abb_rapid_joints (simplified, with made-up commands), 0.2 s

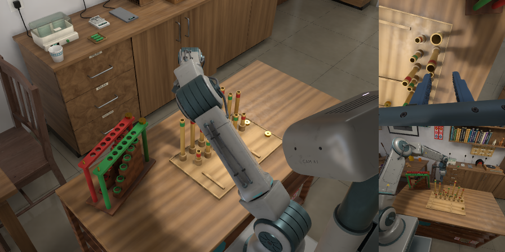R joints -3 47 -46 79 35 69 27, 598 -243 223, -1 1 -100, 96 28 -1, 36. Torso joints 595. Base. Camera -96 516 1119, 49 -53 -69, -74 -68 0
MoveAbsJ [-2.7,46.9,-46.4,79.4,34.7,69.3,26.6], v10, fine, tool0;
g_MoveTo 36.1;
Set_torso [595.0];
Set_base [0.0,0.0,0.0];

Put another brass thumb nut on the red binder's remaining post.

MoveAbsJ [4.8,44.8,-39.9,82.8,30.3,64.4,-3.8], v300, fine, tool0;
g_MoveTo 36.6;
Set_base [-0.1,0.0,0.0];
